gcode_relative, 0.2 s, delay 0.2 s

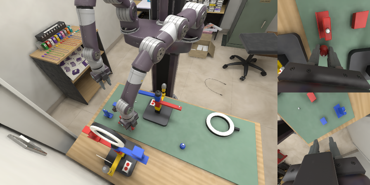R 434 -189 196, -1 0 -100, 93 -38 -1, 33. L 562 24 41, 1 0 -100, -95 32 -1, 26. Base. Camera 806 265 765, -53 -33 -78, -41 90 -11

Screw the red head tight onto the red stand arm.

T2 G91 G1 X-15.3 Y20.0 Z35.4 A-0.3 B0.3 C7.6 S0.5
